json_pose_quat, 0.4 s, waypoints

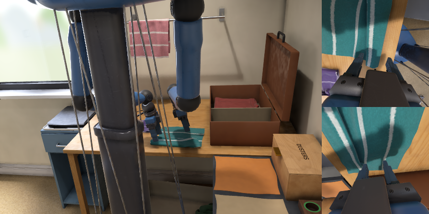R 407 -92 822, 9 -24 -97, 95 30 1, 44. L 288 37 815, 3 -19 -98, -99 -14 0, 67. Base. Camera -895 -507 1516, 85 37 -38, 37 -93 -8
{"right": {"position": [0.407, -0.092, 0.822], "rotation": [0.107, 0.585, 0.800, -0.073], "gripper": 0.044}, "left": {"position": [0.288, 0.037, 0.815], "rotation": [0.064, 0.751, -0.653, 0.074], "gripper": 0.067}, "base": [0.000, 0.000, 0.000]}

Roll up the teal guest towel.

{"right": {"position": [0.356, -0.098, 0.821], "rotation": [0.106, 0.604, 0.786, -0.075], "gripper": 0.038}, "left": {"position": [0.280, 0.034, 0.817], "rotation": [0.062, 0.762, -0.640, 0.078], "gripper": 0.061}}
